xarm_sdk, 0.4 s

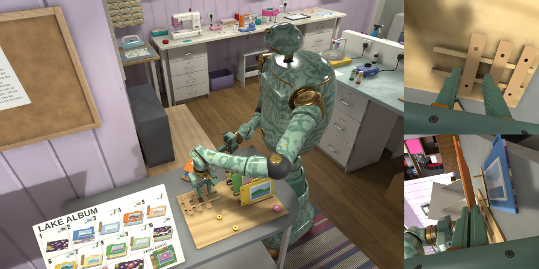R 423 86 74, 86 48 -18, -12 -15 -98, 1. L 515 316 60, -1 0 -100, 97 24 -1, 33. Base. Camera 566 1094 936, -7 -81 -59, -99 13 -7
right.set_servo_cartesian([422.6, 86.3, 74.4, -100.3, -4.0, -60.2])
right.set_gripper_position(11)
left.set_servo_cartesian([514.5, 315.7, 60.0, -179.5, 0.1, 103.7])
left.set_gripper_position(252)
base.move(0.0, 0.0, 0.0)

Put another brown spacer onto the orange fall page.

right.set_servo_cartesian([422.5, 86.1, 74.6, -100.2, -4.1, -60.2])
right.set_gripper_position(2)
left.set_servo_cartesian([513.9, 314.7, 38.1, -179.6, 0.1, 103.7])
base.move(0.1, -0.1, 0.0)
